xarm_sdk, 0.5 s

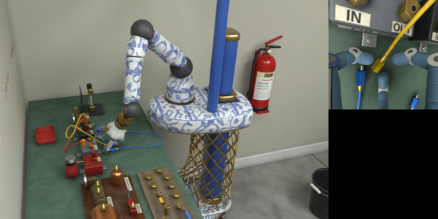R 453 185 836, 44 -29 -85, -26 -95 19, 34, tips 0 -25 132, 21 12 132, -22 12 132. Base. Camera 505 1517 1750, -21 -85 -48, -97 22 2
arm.set_servo_cartesian([453.4, 185.2, 836.1, 167.5, -29.3, -9.3])
arm.set_gripper_position(201)
arm.move_thumb(0.0, -25.2, 132.4)
arm.move_index(21.0, 11.9, 132.3)
arm.move_middle(-21.8, 12.5, 132.3)
base.move(0.0, 0.0, 0.0)

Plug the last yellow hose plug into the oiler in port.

arm.set_servo_cartesian([455.9, 183.3, 830.5, 167.6, -29.3, -9.3])
arm.set_gripper_position(180)
arm.move_thumb(0.0, -23.0, 132.2)
arm.move_index(20.3, 11.8, 132.1)
arm.move_middle(-19.0, 11.6, 132.4)
base.move(0.1, 0.0, 0.0)
